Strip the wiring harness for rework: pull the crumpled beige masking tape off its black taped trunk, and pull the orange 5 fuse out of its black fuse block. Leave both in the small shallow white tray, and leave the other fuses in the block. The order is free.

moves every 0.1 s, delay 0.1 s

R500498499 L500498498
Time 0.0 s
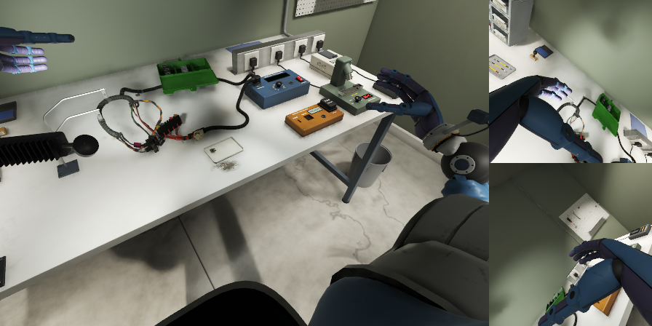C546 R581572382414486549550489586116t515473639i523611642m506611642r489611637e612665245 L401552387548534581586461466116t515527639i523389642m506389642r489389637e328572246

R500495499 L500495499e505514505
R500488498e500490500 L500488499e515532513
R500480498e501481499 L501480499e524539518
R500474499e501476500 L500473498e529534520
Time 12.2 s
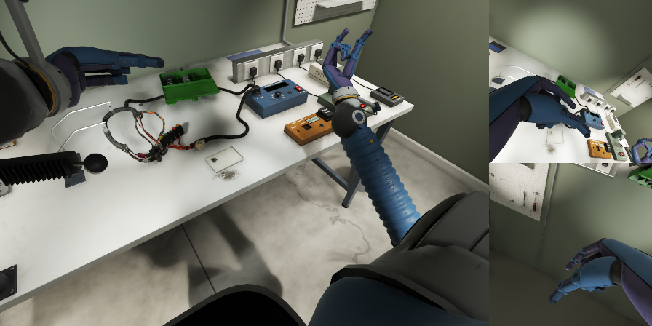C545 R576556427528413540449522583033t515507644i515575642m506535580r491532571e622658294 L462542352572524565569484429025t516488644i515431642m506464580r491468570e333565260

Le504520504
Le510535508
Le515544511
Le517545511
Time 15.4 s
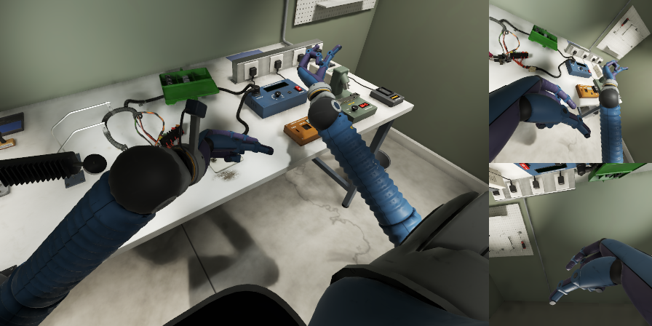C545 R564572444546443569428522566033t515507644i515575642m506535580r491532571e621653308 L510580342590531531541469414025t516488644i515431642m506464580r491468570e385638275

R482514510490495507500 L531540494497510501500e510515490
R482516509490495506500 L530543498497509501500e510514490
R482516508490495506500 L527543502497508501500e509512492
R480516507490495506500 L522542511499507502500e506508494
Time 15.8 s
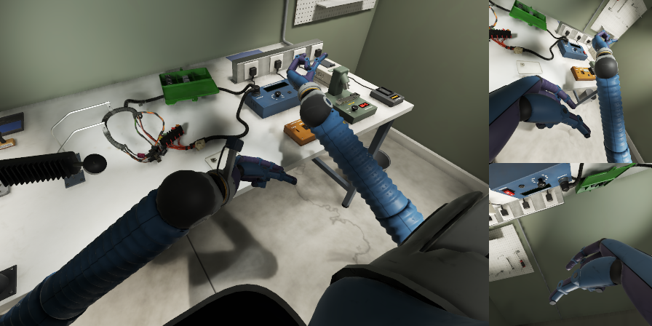C545 R557581449545458579421523557033t515507644i515575642m506535580r491532571e621651314 L524598339593534517529465411025t516488644i515431642m506464580r491468570e389644270

R479516507489494506500 L515540521501506502500e504505497
R478516506489494506500 L506533533502504501500e501500501
R479516505489495505500 L498528542503501501500e500497505
R478517504489494505500 L492523545503499501500e500495507
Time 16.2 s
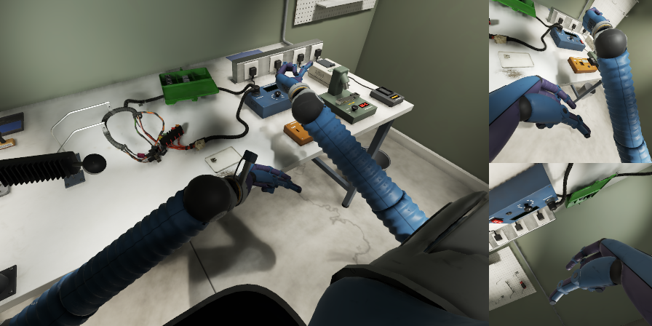C545 R547591454541478588414524546033t515507644i515575642m506535580r491532571e621648319 L531617350593536509522466408025t516488644i515431642m506464580r491468570e391646269

R477517503489494505500 L488522545503498502500e500494508
R476516501490494504500 L483521543501496503500e499493509
R476516500490494504500 L478519542500495504500
R476515499489494504500 L473512541500494505500
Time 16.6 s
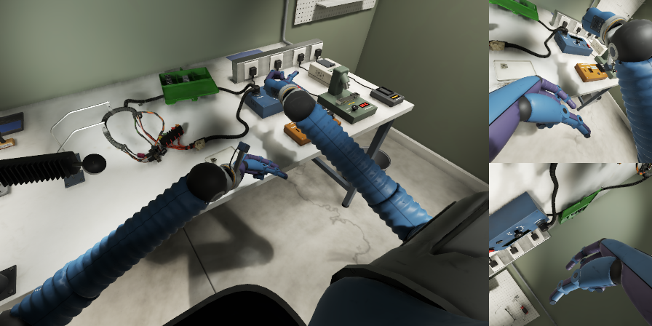C545 R536599455535494594410524535033t515507644i515575642m506535580r491532571e620646324 L525627370591538513526469408025t516488644i515431642m506464580r491468570e390644272

R475516498489493503500 L470504540500494504500e496487512
R475516497489493503500 L468496539501493504500e494484513
R476516497489494503500 L466492539502493504500e494485512
R475515495489493503500 L465489538502493503500e494486511
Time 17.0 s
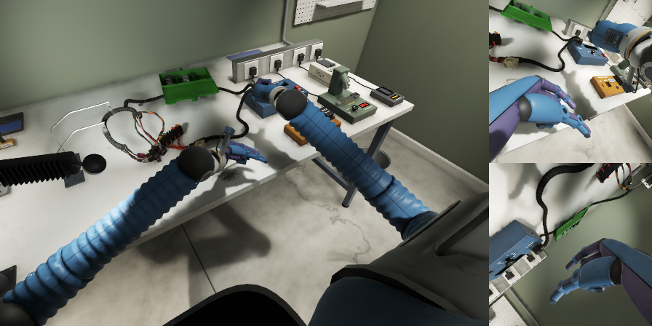C545 R525609455526511596406525523033t515507644i515575642m506535580r491532571e620643329 L512629388587544521536472411025t516488644i515431642m506464580r491468570e387639276

R475515494489493503500 L464489536502493503500e494486510
R475515493489493503500 L462488534502492503500e494486510
R474514493489493503500 L461489533501492502500e494487509
R475515491489493502500 L459490531499492503500e494487509
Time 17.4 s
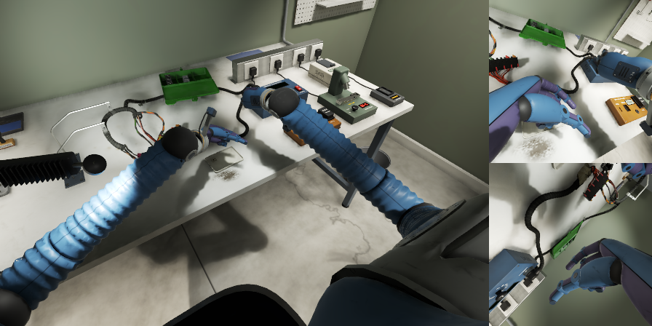C545 R514617453516527595403523509033t515507644i515575642m506535580r491532571e618640334 L496626405583547531546475415025t516488644i515431642m506464580r491468570e384632280

R475514490489493502500 L458490529498491504500e493485509
R475513490489493502500 L456491526498491504500e492483509
R475512489489492502500 L454492524497491505500e491482508
R475512487490492502500 L453494521495490505500e491482508
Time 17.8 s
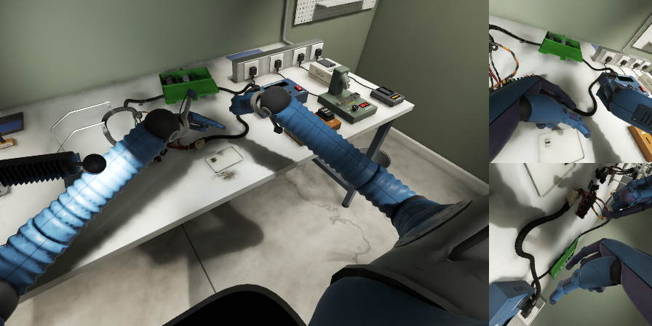C545 R504624449507541591402521498033t515507644i515575642m506535580r491532571e615639339 L480623416577551538556476421025t516488644i515431642m506464580r491468570e380626283

R476511486490492502500 L452496519495490505500e492482508
R476512486489492501500 L451500517494490506500e492484506
R476510486489492501500 L450503515493490506500e493484506
R476510484490492501500 L451507511492490506500e493486506
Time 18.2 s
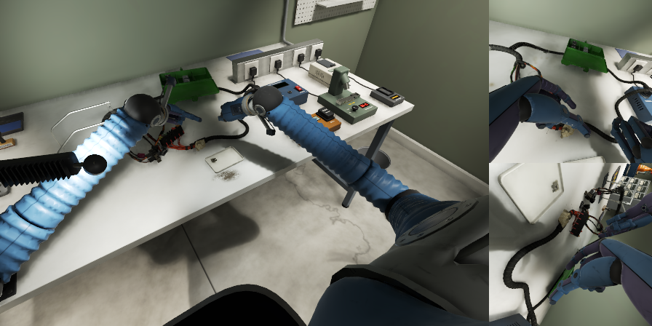C545 R492631443494556583403517482033t515507644i515575642m506535580r491532571e612638342 L456623427565561544570474433025t516488644i515431642m506464580r491468570e375618285

R477509484490492501500 L452510508491490505500e493487505
R477509483490492501500 L455512505491490505500e495489504
R478507482490492501500 L458511502491491505500e496489503
R478506481490491501500 L466511499492492504500e497492502
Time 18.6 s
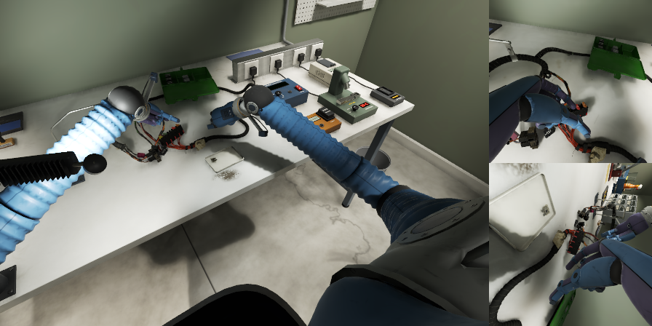C545 R482636436485567572406513468033t515507644i515575642m506535580r491532571e608638346 L436629430554571544580472447025t516488644i515431642m506464580r491468570e371613286

R479506482490491501500 L473509498495494503500
R478506482490491501500 L484505499497497502500
R478505481490491501500e484505505
R479504480491491501500e483505504
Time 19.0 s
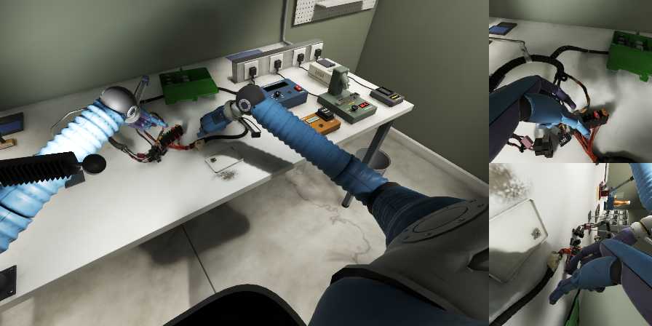C545 R472640428475577559411506455033t515507644i515575642m506535580r491532571e602638349 L426633430549576543585471455025t516488644i515431642m506464580r491468570e369611286

R481503481492492500500e485504504
R488501488494495500500
R496499495
L499497500
